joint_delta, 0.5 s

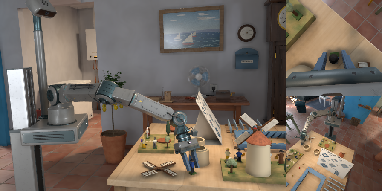R joints -136 -82 -131 53 -81 52 69, 726 -363 835, 22 -34 -91, -85 -53 -1, 41. Torso joints 593. Base. Camera 479 -1531 1347, 3 99 -15, 100 -4 -4

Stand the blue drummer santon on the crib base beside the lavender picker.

R499497500496500499498460 B500500500
